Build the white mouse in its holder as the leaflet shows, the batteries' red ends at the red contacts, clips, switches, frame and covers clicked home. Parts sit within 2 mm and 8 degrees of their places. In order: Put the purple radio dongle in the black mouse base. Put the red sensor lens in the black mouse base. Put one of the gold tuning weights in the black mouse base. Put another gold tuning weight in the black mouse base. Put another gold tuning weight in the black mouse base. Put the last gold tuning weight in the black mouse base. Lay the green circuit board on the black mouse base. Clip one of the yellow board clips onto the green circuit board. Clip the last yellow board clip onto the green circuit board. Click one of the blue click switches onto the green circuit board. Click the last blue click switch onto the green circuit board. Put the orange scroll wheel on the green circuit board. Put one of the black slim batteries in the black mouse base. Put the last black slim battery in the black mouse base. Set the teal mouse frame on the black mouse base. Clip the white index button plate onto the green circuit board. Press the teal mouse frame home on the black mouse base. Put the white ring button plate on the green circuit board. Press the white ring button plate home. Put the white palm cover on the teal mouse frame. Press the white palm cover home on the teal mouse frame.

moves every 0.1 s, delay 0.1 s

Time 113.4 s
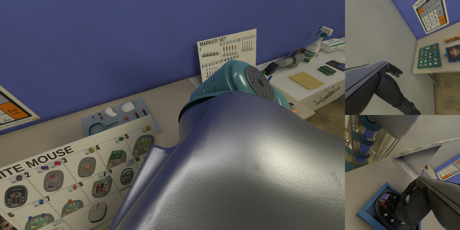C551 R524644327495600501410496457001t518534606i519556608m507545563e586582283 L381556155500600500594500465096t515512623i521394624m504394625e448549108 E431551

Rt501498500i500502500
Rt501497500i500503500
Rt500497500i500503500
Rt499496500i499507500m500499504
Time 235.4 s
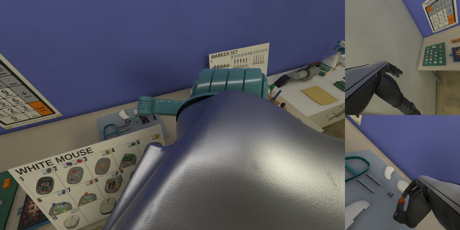C551 R462648361496600498460500591008t518530607i518562608m507544563e545598332 L377557156500600500594500465096t515512623i521394624m504394625e443551110 E431551

R556494482497502506500
R557496481497502506500e559470471
R557498481498502506500e555466464
R557500481498502506500e550464457
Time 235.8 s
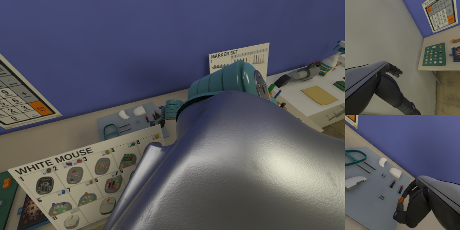C551 R486646353486599494462500593009t518530607i518562608m507545563e571587322 L377556156500600500594500465096t515512623i521394624m504394625e443551110 E431551

R558502481497503506500e543464448
R558504481497503506500e533470436
R554505482498502506500e519482425
R550506483498502505500e504495418
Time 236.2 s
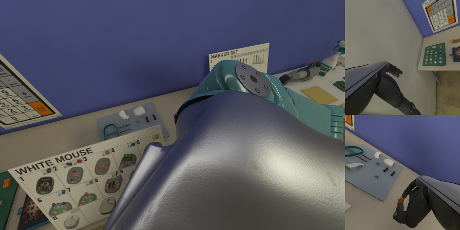C551 R510647345477597491465501594009t518530607i518562608m507545563e589573300 L377557156500600500594500465096t515512623i521394624m504394625e443551110 E431551

R547506484498502505500e492501423
R546507484498502505500e485503435
R536508488499501504500e487502457
R521509493500500503500e493501481
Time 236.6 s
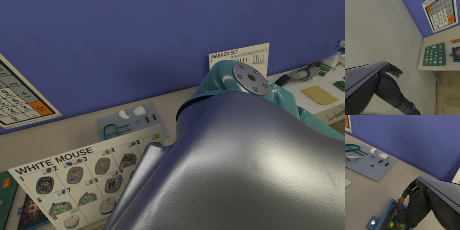C551 R530649338469595489469501595009t518530607i518562608m507545563e588571269 L377556156500600500594500465096t515512623i521394624m504394625e443551110 E431551

R510508497e498500495
R504505499e499501499
Re499502500
hold
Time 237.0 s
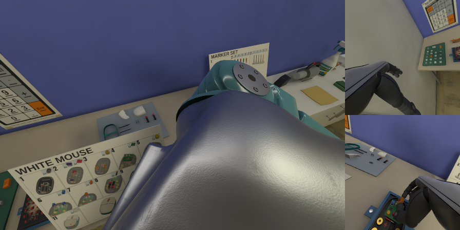C551 R534652337467594489468500595009t518530607i518562608m507545563e587571264 L377557156500600500594500465096t515512623i521394624m504394625e443551110 E431551

hold
hold
hold
R499501499499502500500e500500500
R499502499499503500500e499501499
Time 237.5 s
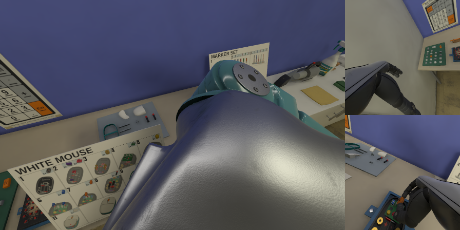C551 R534651337468594489469500595009t518530607i518562608m507545563e586571264 L377556156500600500594500465096t515512623i521394624m504394625e443551110 E431551

R500503499499502500500
R501503500
R502502501
R502501501500500499500
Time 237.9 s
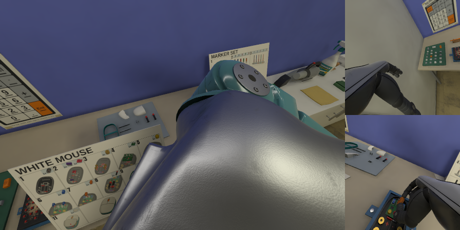C551 R534653337467594489471501596009t518530607i518562608m507545563e586572264 L377556156500600500594500465096t515512623i521394624m504394625e443551110 E431551

R501500500502500494500e493506491
R498500499504500488500e485514483
R497501499505500485500e482517482
R498501499505500485500e482516485
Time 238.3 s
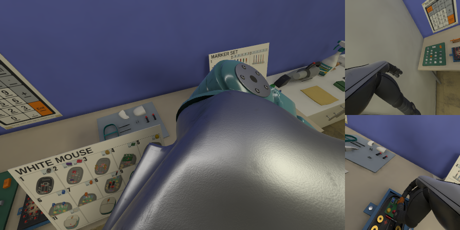C551 R535653337478597492471501596008t518530607i518562608m507545563e583575260 L377557156500600500594500465096t515512623i521394624m504394625e443551110 E431551

R498502499505500485500e483515488
R497504499504500486500e485514491
R498504500503500491500e492508497
R499504500e499502502
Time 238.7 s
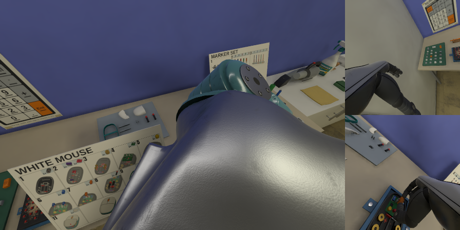C551 R534654337498600499472501596008t518530607i518562608m507545563e576581255 L377556156500600500594500465096t515512623i521394624m504394625e443551110 E431551

R500504500e503499504
Re504498504
R500501500
hold
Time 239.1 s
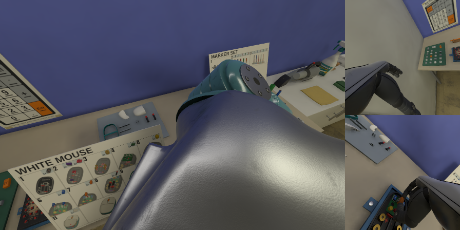C551 R534655337500600500472500596008t518530607i518562608m507545563e577581256 L377556156500600500594500465096t515512623i521394624m504394625e443551110 E431551

hold
Ri501496498
Rt500501499i500498499
Rt500499500i500501500
Rt500498500i500501500
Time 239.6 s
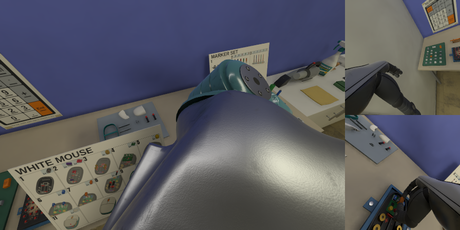C551 R534655337500600500471500596008t518530606i518563608m507545563e577581256 L377556156500600500594500465096t515512623i521394624m504394625e443551110 E431551

Rt500497500i500502500
Rt500497500i500503500
Rt499496500i499505500m500499502
Rm500499506
